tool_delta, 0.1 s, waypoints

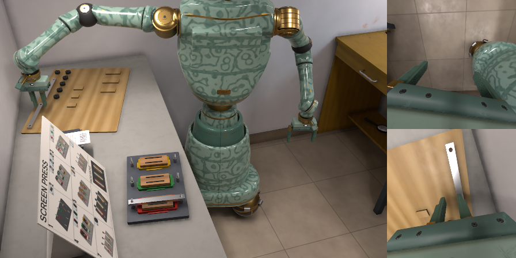R -637 888 1315, 0 100 1, -100 0 -2, 27. L 536 1217 1477, 0 100 -1, -100 0 -1, 110. Base. Camera 1744, 0 61 79, 100 0 0

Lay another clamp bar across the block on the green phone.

R520515505 L500500500500499500500 B499500501
